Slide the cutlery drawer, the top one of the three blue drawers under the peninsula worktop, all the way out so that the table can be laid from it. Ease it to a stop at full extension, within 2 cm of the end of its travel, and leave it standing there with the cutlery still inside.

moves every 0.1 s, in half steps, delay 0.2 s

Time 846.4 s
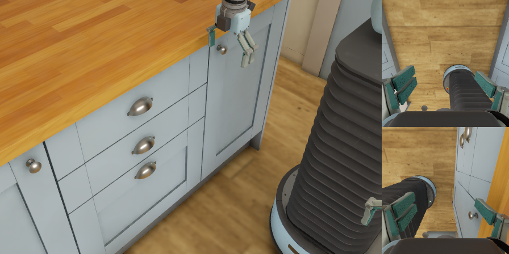C544 R531667496500600500427500568120e547579545 L599665346500600500427500568120e638625388

hold
R503504497497500500500
R512518480486502494500
R529536453468504487500
R544550425448508480500
R555550401430516479500
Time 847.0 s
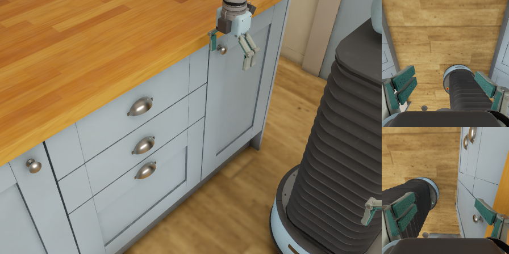C544 R535673489506598483429516569120e547583547 L599665346500600500427500568120e638625388

R555534390416526478500e520622561
R544510389407538478500e541638572
R518486411407550481500e559636568
R491470442413560487500
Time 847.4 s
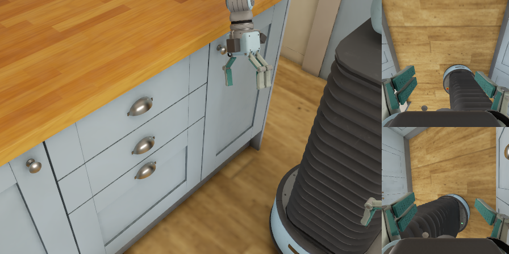C544 R544679469510575435446559560120e550606557 L599665346500600500427500568120e638625388

R472464477424566493500
R463468508439566494500
R465474527455556496500
R474484528472538499500
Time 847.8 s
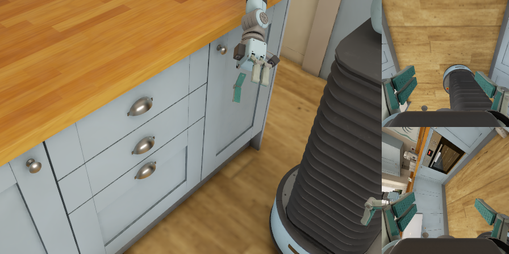C544 R539672462476530408473589536120e567628568 L599665347500600500427500568120e638625388

R484492518484522501500
hold
hold
hold
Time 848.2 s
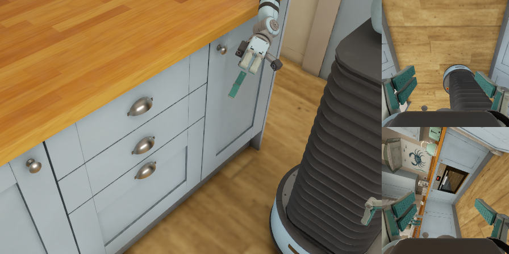C544 R536670467459518410479594528120e574633570 L599665347500600500427500568120e638625388

R491502503497506500488
R483508505492514500476
R466518508486526500500
R453528509482538501478
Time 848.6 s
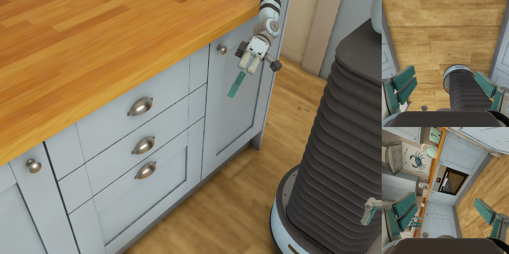C544 R534671467455515412480594526106e578638570 L599665346500600500427500568120e638625388

R439536508479546501500
R431542505480550500483
R428546503482552498500
R428548500483552497483
